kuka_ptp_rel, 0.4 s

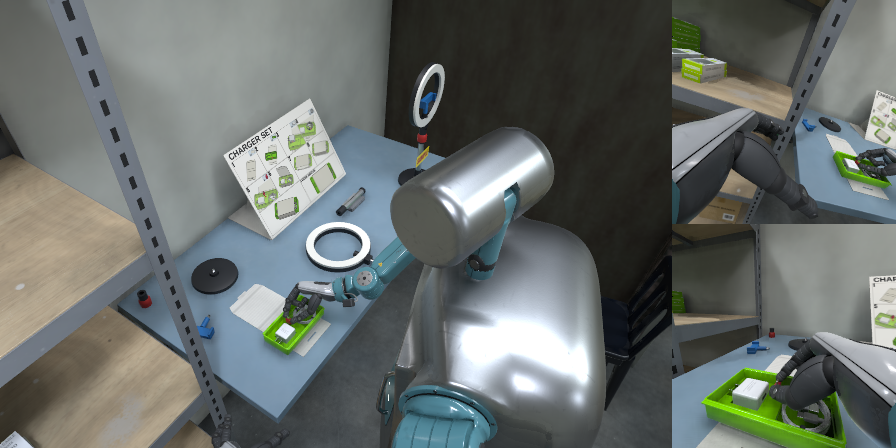R joints 21 52 -68 103 -54 -33 153, 448 -178 35, 43 61 -66, 90 -29 31, 2, tips 15 34 124, 16 58 125, 7 45 63. L joints -15 40 -11 122 62 -29 40, 372 151 126, 9 -87 -49, -99 -12 1, 96, tips 15 12 123, 21 -106 124, 4 -106 125. Torso joints 406. Base. Camera 71 495 1037, 26 -70 -67, -94 -33 -1

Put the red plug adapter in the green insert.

R: PTP_REL {A1 -0.35, A2 -0.42, A3 0.28, A4 -0.90, A5 -1.01, A6 0.42, A7 0.79}
R: GRIP(0.5)
